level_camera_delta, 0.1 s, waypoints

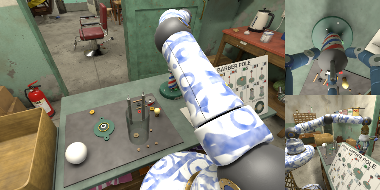R 177 419 694, 1 100 0, 28 0 -96, 54, tips 0 -34 146, 30 18 147, -32 18 147. Base. Camera 589, -1 66 75, 100 1 0

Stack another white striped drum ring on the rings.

R500488500500500500517t500488500i510506500m491506500 B500500500
